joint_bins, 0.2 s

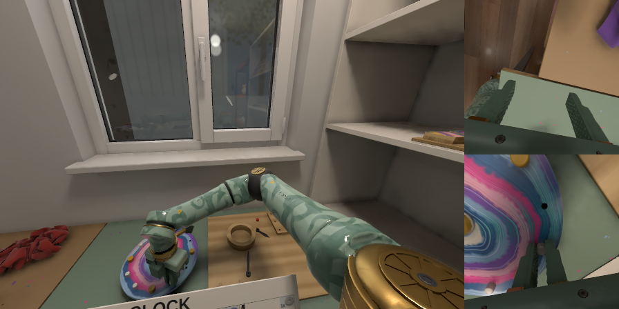R joints 95 38 -103 99 -124 88 106, 505 -179 53, 1 0 -100, -93 -36 -1, 12. L joints 92 44 -72 79 125 -124 -52, 585 306 182, 0 0 -100, 78 -63 -1, 70. Torso joints 258. Base. Camera 162 -70 573, 62 -70 -35, -75 -66 0

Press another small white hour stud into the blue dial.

128 128 128 128 128 128 128 62 128 128 128 128 128 128 128 163 128 128 128 128
